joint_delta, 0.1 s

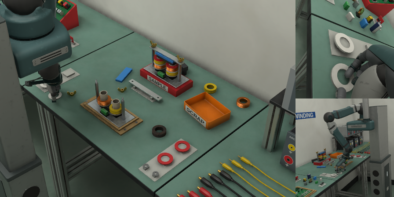R joints -54 93 121 -68 0, 214 235 4, -2 -3 -100, 59 80 -4, 13, tips 17 28 107, 17 69 110, 6 44 74. Torso joints 903. Base. Camera -419 -1095 1136, 50 60 -62, 76 -65 -1

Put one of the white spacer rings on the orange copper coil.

R496518500461501499t500500500i501498498m500499499 B500500500
